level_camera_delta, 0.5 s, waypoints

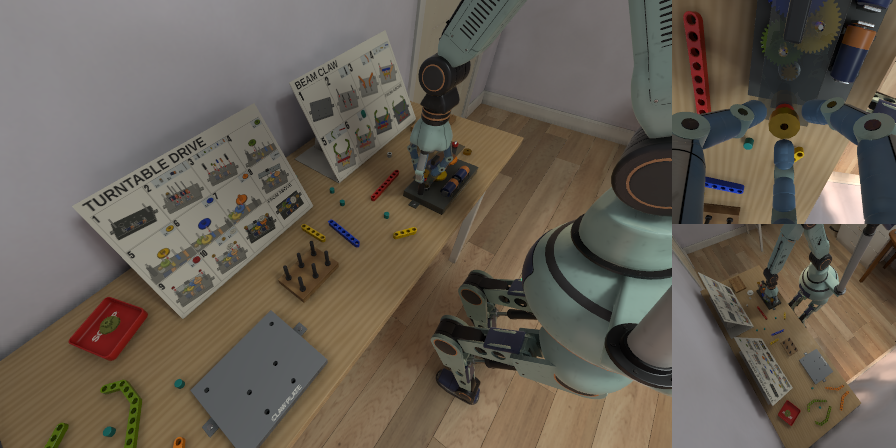R 190 536 618, 0 100 0, 52 0 -85, 33, tips 0 -24 146, 21 13 147, -22 13 147. Base. Camera 1355, -5 76 65, 100 6 0

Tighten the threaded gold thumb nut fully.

R500500500500503500483t500509500i492495500m507496500 B500500500
